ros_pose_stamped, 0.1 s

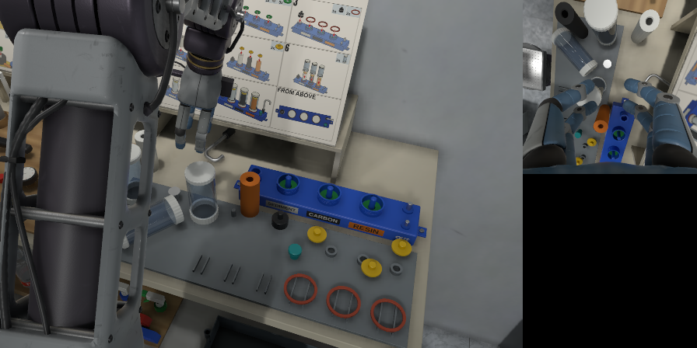R 869 154 181, -9 18 -98, 97 23 -5, 42, tips 18 -29 147, 18 29 147, -18 28 146, -18 -28 146. Camera 287 -162 748, 66 21 -72, 32 -95 2
pose: {position: {x: 0.8685, y: 0.1541, z: 0.1807}, orientation: {x: -0.620, y: -0.778, z: -0.042, w: 0.091}}
gripper: {position: 0.0417}
thumb: {thumb_x: 0.0184, thumb_y: -0.0291, thumb_z: 0.1468}
index: {index_x: 0.0184, index_y: 0.0286, index_z: 0.1466}
middle: {middle_x: -0.0184, middle_y: 0.0282, middle_z: 0.1462}
ring: {ring_x: -0.0184, ring_y: -0.0283, ring_z: 0.1462}

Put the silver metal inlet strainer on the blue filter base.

pose: {position: {x: 0.8605, y: 0.1808, z: 0.1638}, orientation: {x: -0.726, y: -0.678, z: -0.042, w: 0.110}}
gripper: {position: 0.0419}
thumb: {thumb_x: 0.0184, thumb_y: -0.0292, thumb_z: 0.1468}
index: {index_x: 0.0184, index_y: 0.0287, index_z: 0.1466}
middle: {middle_x: -0.0184, middle_y: 0.0285, middle_z: 0.1463}
ring: {ring_x: -0.0184, ring_y: -0.0286, ring_z: 0.1462}
